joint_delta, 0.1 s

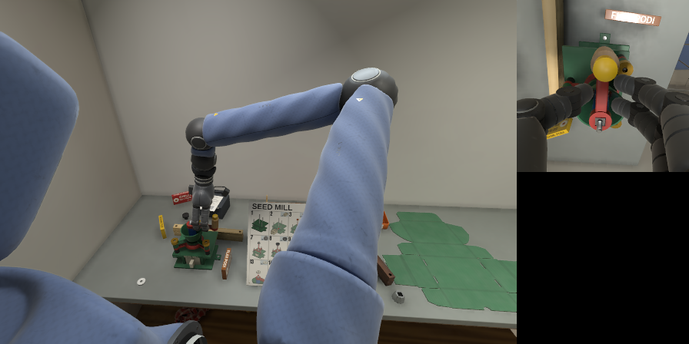R joints 113 18 -108 115 -64 15 1, 626 83 193, -1 12 -99, -99 -14 0, 23, tips 0 -23 177, 15 22 178, -15 22 178. Torso joints 684. Base. Camera 10 -239 798, 84 16 -51, 19 -98 -1

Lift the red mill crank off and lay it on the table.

R495499498501502492500499t500499501i500500500m500500500 B500500500
